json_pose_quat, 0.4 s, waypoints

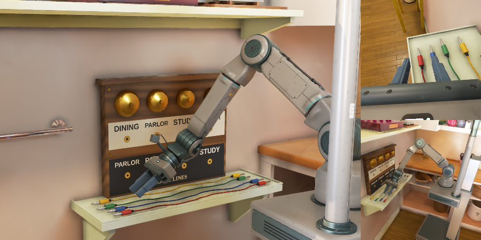R 500 405 70, 0 80 -60, 100 0 -1, 42. Base. Camera -910 963 551, 88 -44 -17, -45 -89 0
{"arm": {"position": [0.500, 0.405, 0.070], "rotation": [0.318, -0.633, -0.631, -0.315], "gripper": 0.042}, "base": [0.000, 0.000, 0.000]}

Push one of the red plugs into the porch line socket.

{"arm": {"position": [0.499, 0.410, 0.061], "rotation": [0.319, -0.631, -0.631, -0.319]}}
